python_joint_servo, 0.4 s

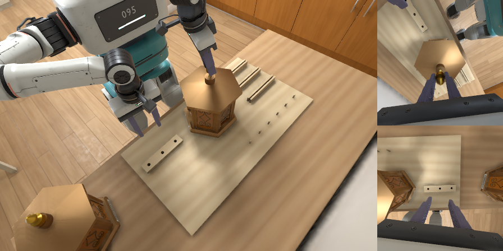R joints 117 39 -111 115 -72 79 75, 397 -150 212, 0 0 -100, -8 -100 0, 54. L joints 144 15 -126 107 130 -76 138, 394 114 295, 7 22 -97, -95 32 0, 29. Torso joints 368. Base. Camera 776 -225 781, -45 27 -85, 62 78 -8
right.servo_j([2.044, 0.677, -1.931, 1.999, -1.258, 1.381, 1.303])
right.gripper.move(0.054)
left.servo_j([2.516, 0.253, -2.202, 1.862, 2.268, -1.332, 2.409])
left.gripper.move(0.029)
torso.move(0.368)
base.move(0.000, 0.000, 0.000)

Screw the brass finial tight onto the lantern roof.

left.servo_j([2.515, 0.255, -2.205, 1.876, 2.267, -1.320, 2.433])
left.gripper.move(0.023)
